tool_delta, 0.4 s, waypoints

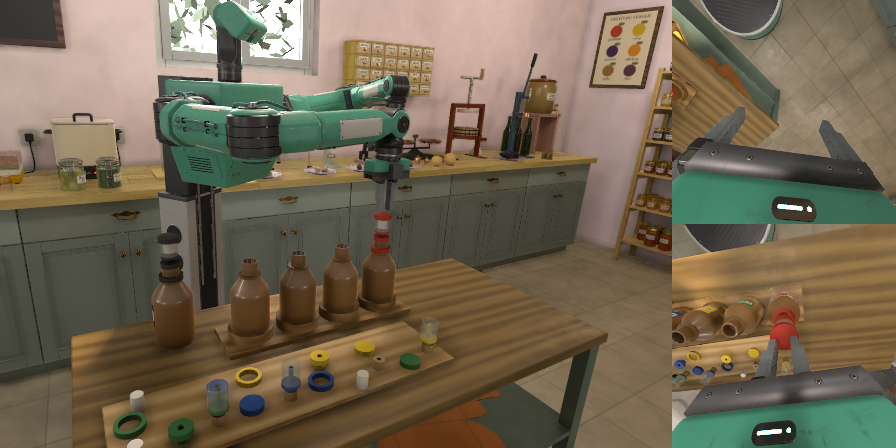R 136 287 1091, 0 100 0, 85 0 53, 19. L 207 198 1583, 0 100 0, 41 0 91, 110. Base. Camera 578, 1 30 95, 100 -4 0

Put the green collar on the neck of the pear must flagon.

R482425481500500500552 L501500500500500500500 B500500500
